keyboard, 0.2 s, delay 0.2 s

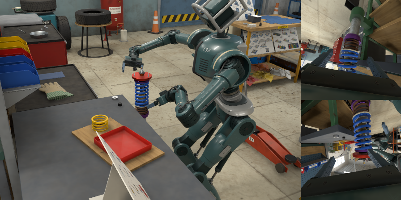R -99 676 1806, -1 30 -95, 99 13 4, 100. L 42 802 1619, -61 59 53, -65 0 -76, 105. Base. Camera 1602, 1 43 90, 100 -2 0

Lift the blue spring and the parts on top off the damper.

R> d26 f10 s14 k6 e3 l2 L> a6 f6 w7
